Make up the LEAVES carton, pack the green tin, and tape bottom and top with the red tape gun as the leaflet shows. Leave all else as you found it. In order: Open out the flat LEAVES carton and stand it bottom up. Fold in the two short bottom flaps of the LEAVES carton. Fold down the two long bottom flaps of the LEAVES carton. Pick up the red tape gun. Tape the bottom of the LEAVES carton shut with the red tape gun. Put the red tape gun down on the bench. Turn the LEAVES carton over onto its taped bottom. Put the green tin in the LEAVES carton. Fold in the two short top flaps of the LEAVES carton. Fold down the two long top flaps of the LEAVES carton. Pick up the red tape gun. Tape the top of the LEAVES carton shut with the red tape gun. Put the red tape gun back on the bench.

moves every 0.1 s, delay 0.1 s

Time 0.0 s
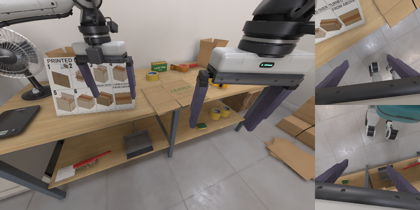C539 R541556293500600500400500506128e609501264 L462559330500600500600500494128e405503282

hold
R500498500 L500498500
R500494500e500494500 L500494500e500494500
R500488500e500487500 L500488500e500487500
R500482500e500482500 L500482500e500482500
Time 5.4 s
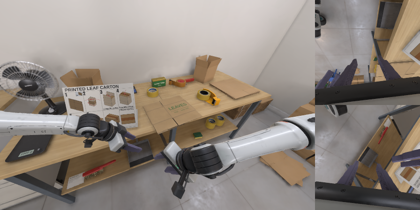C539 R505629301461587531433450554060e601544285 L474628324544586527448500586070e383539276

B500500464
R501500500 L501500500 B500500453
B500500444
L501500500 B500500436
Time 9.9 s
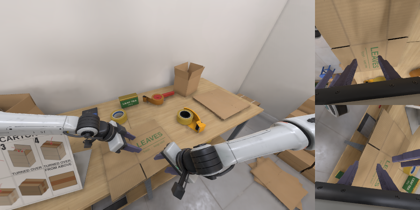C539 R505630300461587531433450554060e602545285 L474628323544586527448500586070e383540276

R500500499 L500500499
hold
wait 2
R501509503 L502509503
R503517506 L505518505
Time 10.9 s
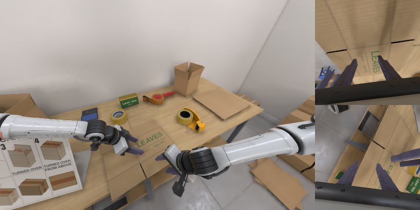C539 R507640304461587531432450554060e602551284 L477639326544586527448500586070e387546281

R503511504 L503512502
R501503501
L500500500
L500500500
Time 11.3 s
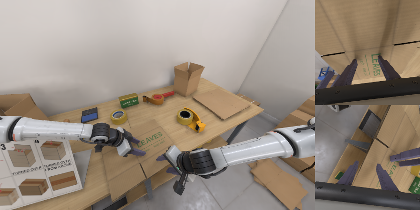C539 R508643305461587531433450554060e602553283 L478643327544586527448500586070e389548282

hold
L500502500
L500504500e502499502
L500505500
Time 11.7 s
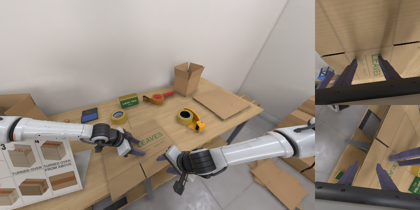C539 R508643305461587531433450554060e602553283 L478644326544586527448500586070e389548282

L500505501
L500505500
L500500500
hold
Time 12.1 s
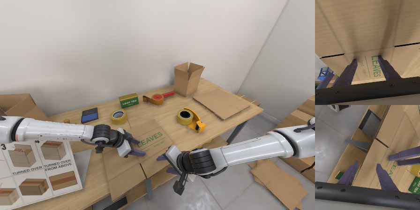C539 R508643305461587531433450554060e602553284 L478644327544586527448500586070e389548283

hold
hold
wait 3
Re506512494
Re509525488
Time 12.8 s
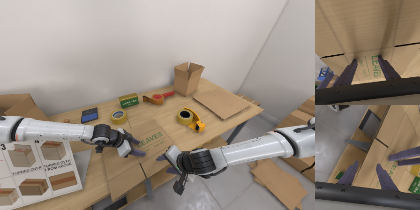C539 R508643305461587531432450554060e602553283 L478644327544586527448500586070e389548283

Re510530485
R500500500e508532483
Re506532482
Re505530482
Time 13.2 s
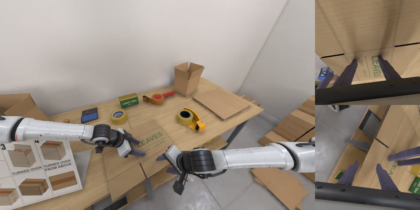C539 R508642305461587531432450555060e606565277 L478644327544586527448500586070e389548283

Re502529482
Re501529481
Re499529480
Re496529480
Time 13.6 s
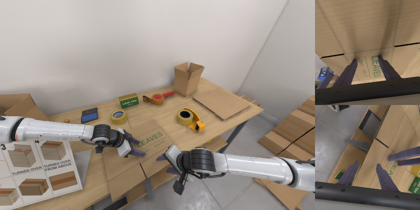C539 R508643305461587531432450555060e607581267 L478644327544586527448500586070e389548283

Re494529479
Re492528479
Re494519485
hold
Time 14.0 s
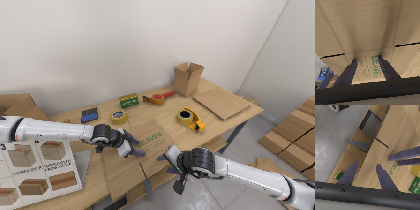C539 R508643305461587531433450555060e605590260 L478644327544586527448500586070e389548283

hold
hold
R501501501 L500504499
R501503502500499500500 L500507498500500499500
R498503506
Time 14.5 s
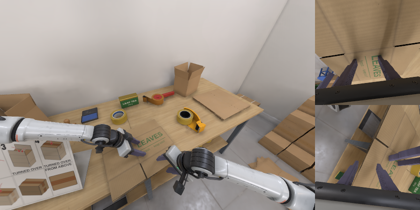C539 R508643305461587531432450554060e605592259 L478644327545585527448500586069e389549283

R494501511
R494499509500500501500
R497497504501500503500
R498492504503500508500
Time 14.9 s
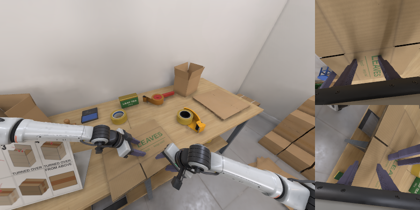C539 R507643308460586531433450554060e604592260 L478644327545585527448500586069e389549282

R498488505505500512500
R499486504508501517500
R499484504511502521500
R499483505512503523500
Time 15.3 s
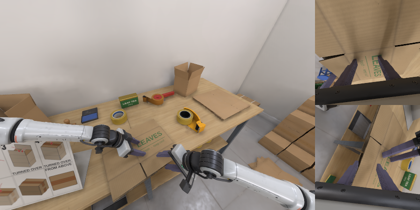C539 R507639309445575537444434551060e610591253 L478644327545585528448500585069e389549282

R498483506513504522500
R495485507512504520500e503512462
R491488508511503518500e493519466
R489495509507502511500e487519480
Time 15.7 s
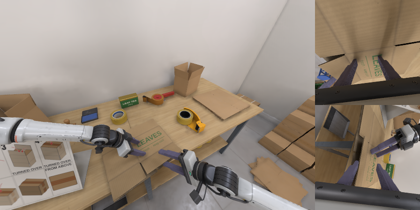C539 R506634311428546552473412539060e616595233 L478644327545585528448500585069e389549282

R488500510e484517493
R487502510e483515499
R488503509501500501460
R492501506501501501460 L500507497499500501500
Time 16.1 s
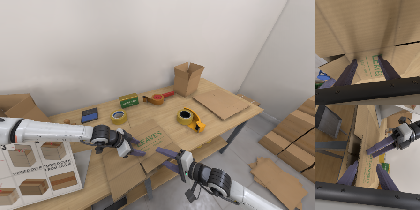C539 R502636314427543553476411538060e611600232 L478645327545585528448500585069e389549282

R496500503501501501460 L500506497
R499502500 L500497497
R500505498 L500486497
R501506497500500501460 L501479498
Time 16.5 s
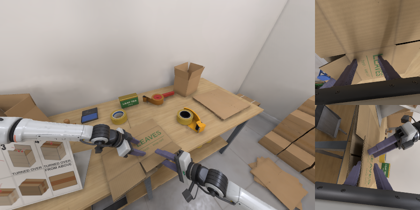C539 R501638314427542554476410537030e609602231 L478643327544585527448500585069e389548282

R501507497 L501478499
R502507497 L500486500
hold
hold
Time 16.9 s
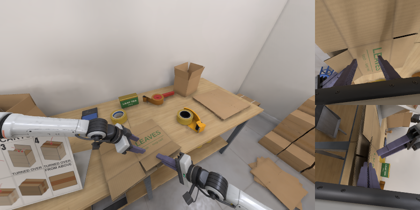C539 R502640313426540554478410537002e609602230 L478635326544586527448500585070e387544281

R500501500
L500499500500500500460
L500493500500502499460
R500496501 L500485500500504499460e497488498
R499474507497501496500e497502507 L501472499500507499500e495481495
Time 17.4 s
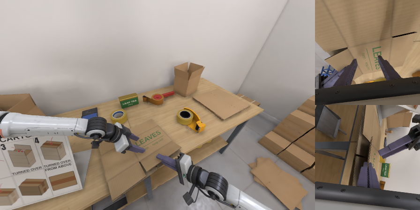C539 R502640313426540554478410537002e609602230 L478633326545585526450500586059e387544280

R498449514494502493500e493502521 L501459499500509498466e492479491
R500438517489504492500 L501448498500512498500
R502437518486506492500 L501441499501514498500
R504439517484507491500 L501440500500515497500
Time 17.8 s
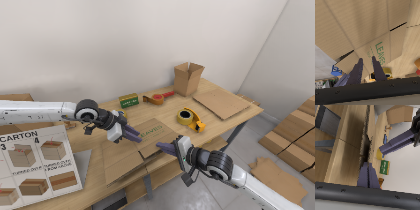C539 R502618319434554552471417548002e607601239 L478614326551584519463501593030e383535277

R505440517483508491500 L499441503500516497500
R506440519481508491500 L491446514500516497500
R506440520480508491500 L484454526500517497500
R506440521478509491500 L477468537500517496500
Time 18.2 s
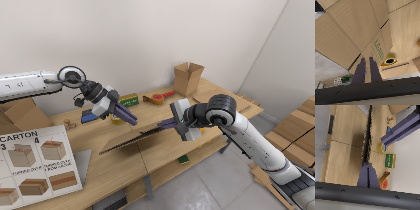C539 R504591327448575541468439572002e594589270 L476589330557582507486501599014e381531274

R506443522476510491500 L473482543500516496500e521502523
R505456520477509492500e468436533 L473490542500514497500e526501525
R504470518480509494500e480441520 L475493539501512498500
R505481519481510495500e486447511 L477497531501511499500
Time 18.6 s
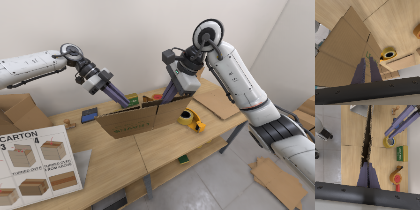C539 R506569336466593512473478594002e576554293 L463580349562578492512501599014e393531285

R505492523482511496500e484455506 L478503515501511499500
R504501523485511498500e482466503 L481507500501510499500e507504505
R503502514492507499500 L490509488501507499500e493505496
R502501505 L498507484500505500500
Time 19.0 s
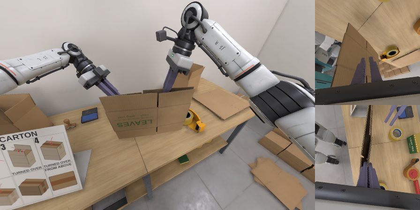C539 R507567344470595495486501599002e569540295 L456581352563576484525500597014e399533289

L501504489
hold
hold
hold
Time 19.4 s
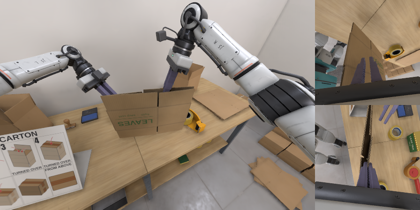C539 R508567344471595496486500599002e568539295 L456583348562576482528500596014e396534288

L502500481500497500500
L505500461500493500500
L508499454501488500500
L512499456500484499500
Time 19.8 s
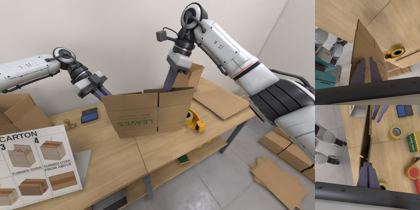C539 R508567344470595495486501599002e568539295 L457583338563577487521500598014e387534280

L520499459499483499500
L526499462499484499500
L533499467499484499500e489494480
L538499473499484499500e495493491
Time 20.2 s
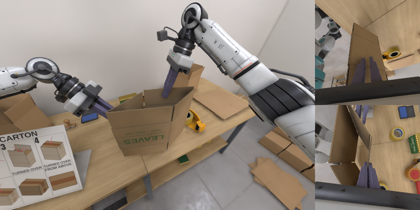C539 R508567344470595493484502599002e568538295 L467583321564576504495499600014e374534263

L542499481499483498500e503493504
L545500488500483496500e510489514
L547500497501483495500e517488524
L546499504501483494500e523486530
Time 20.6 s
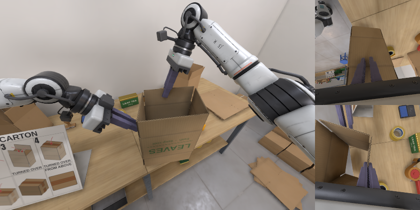C539 R508567344471595493484502599002e568538295 L485583315563574522469498595014e375530264

R498500502502503501500 L541499510501484494500
L533500514501486495500
R498500500 L525500516501488496500
L518500517501489497500
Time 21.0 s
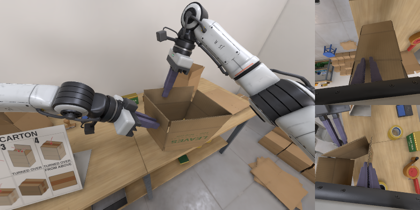C539 R508567345471596497486499599002e569539295 L502583320561569539446500584014e388525279

L516499517502490497500
L512500513502493498500
L491500495500505501500
L468499478498516504500
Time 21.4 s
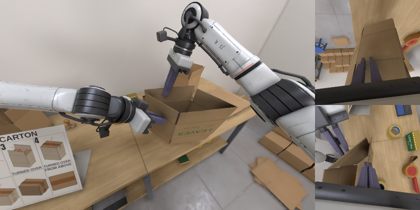C539 R508567345471596498486498599002e569539295 L506583323559567545439500580014e393526284

L455498475497519505500
L453496482498519504500
L455493489498517504500
L457487494498514503500
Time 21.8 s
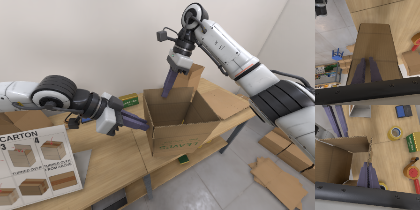C539 R508567344470595496486500599002e569539295 L486581314564573524465499594014e375529264

L468487497498509502500e487503478
L484494498499504501500
hold
hold
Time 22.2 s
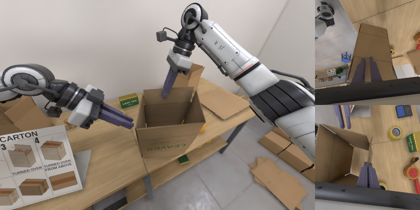C539 R508567344470595496486500599002e569539295 L477578314564574518473500596014e372530258

L500500499
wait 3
L500499499
hold
L500500500
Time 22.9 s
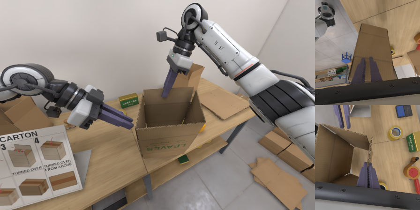C539 R508567344470595496486500599002e569539295 L477578313564574518473500596014e372530258

hold
B501500501
B507500511
B517500529
R498501501 L499501501 B527501544
B531502550
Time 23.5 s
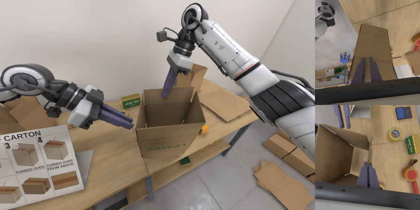C539 R508567345470595497486499599002e569539296 L477577313564574518473500596014e372530259

B528501545
B519500531
R501498498500500500500
R502498498
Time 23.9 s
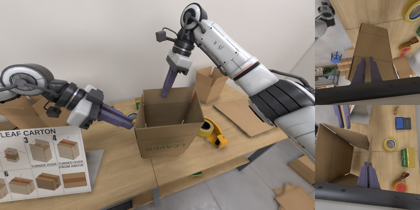C539 R507568344470595496486500599002e569539295 L477578313564574518473500596014e372530258

hold
R501500500
L500500501
hold
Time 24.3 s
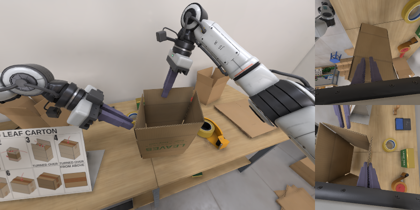C539 R508567344470595496486500599002e569539296 L477578313564574518473500596014e372530258

hold
hold
R504503505500505500500e506499499 L499498515500507503500
R508507509500511500500e512499498 L499495529500514506500
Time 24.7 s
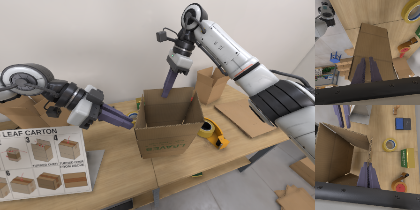C539 R508568345470595496487500599002e569539296 L477578314564575517474500597014e372530258

R510509511499513500500e514498497 L500495534500517507500
R510509511499513500500e513498497 L499494534500517506500
R509507510500513500500e511499498 L498493534500517506500
R510509510500513500500 L498494534501517507500
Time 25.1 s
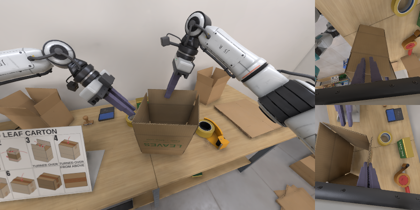C539 R512572350470595503509500600002e575539295 L476575331558581499503499600014e386525277

R510508510500512500500 L499495534501516506500
R509508509500511500500 L498494531501515506500
R506508506499508500500 L498496523501511505500
R504508504500505500500 L498497515501506503500
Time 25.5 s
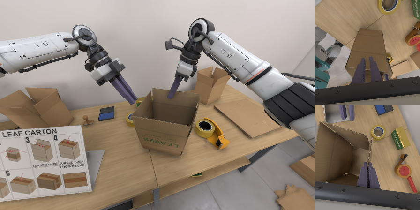C539 R516575353472596507524500597002e578540294 L476572342550586487524500597014e398524287

R502508502 L498499508
R500508500500501501500
R499506499 L500500500500500500500
hold
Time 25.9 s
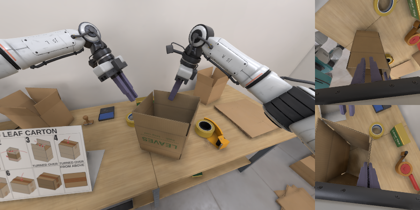C539 R517579354472596508528500596002e579542294 L475572345548586486528500596014e404523291

hold
hold
R500500500501500500540
R500500500501500500540
R500500501500500501540
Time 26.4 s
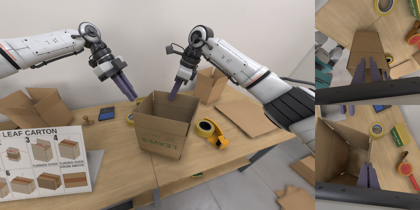C539 R517579354472596508527500596002e579542294 L475572345548586486528500596014e404523291

R500500501500501501540
R499500500500501500539
hold
hold
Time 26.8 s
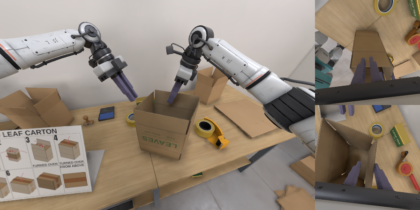C539 R516579354472596508528500596042e579542294 L475572345548586486528500596014e404523291

hold
hold
hold
R503491499
R508476498
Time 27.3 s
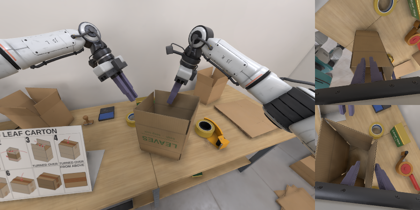C539 R517578354472596508528500596050e579542294 L475572345548586486528500596014e404523291

R512465497 L500500500
R512462496
R509471497
R505487499
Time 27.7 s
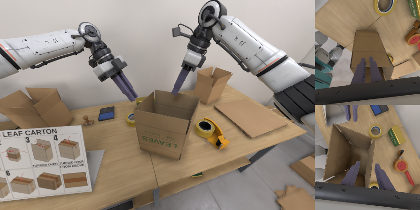C539 R521564353471595508528500596050e580535293 L475572345548586486528500596014e404523291

R501498500500499500500
hold
hold
R504496500505496499490 L500495499504505499540
